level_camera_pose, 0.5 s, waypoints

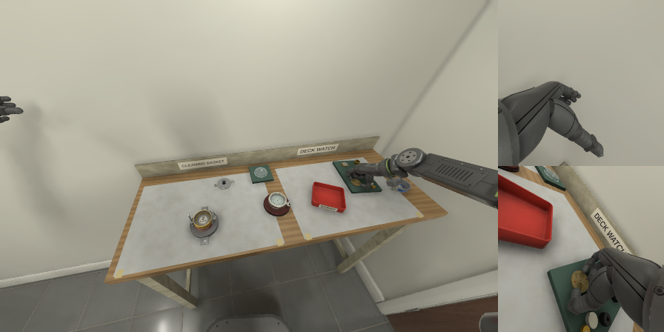R 427 509 434, 0 100 0, -60 0 80, 19, tips 14 18 91, 14 61 92, 6 36 63, -8 34 56, -18 33 51. L -515 154 348, 55 22 81, 83 -3 -56, 81, tips 13 10 103, 18 -89 104, 3 -90 105, -11 -90 102, -24 -88 86. Base. Camera 520, 0 69 72, 100 0 0
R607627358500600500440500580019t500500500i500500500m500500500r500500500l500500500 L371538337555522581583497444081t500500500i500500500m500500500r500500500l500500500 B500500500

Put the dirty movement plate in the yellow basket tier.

R607628358500600500440500580004t500502498i501494498m500500498r500500498l500500498
